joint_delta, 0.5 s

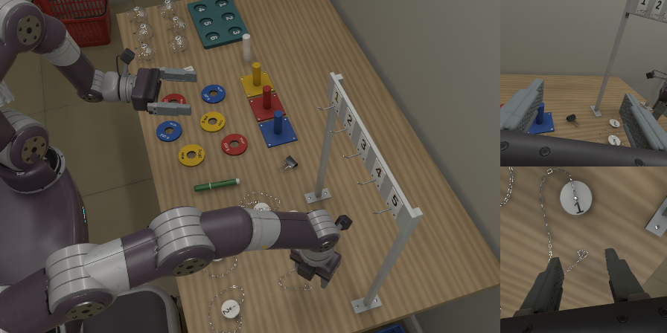R joints -7 67 3 55 0 52 144, 616 -123 866, 4 1 -100, 68 -74 2, 52. L joints 47 -14 73 106 -65 -80 -166, 423 289 1074, 96 -28 -7, -28 -96 1, 94. Torso joints 714. Camera 421 -480 1875, 10 55 -83, 98 -22 -3

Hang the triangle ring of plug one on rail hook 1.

R503522499480505504702500
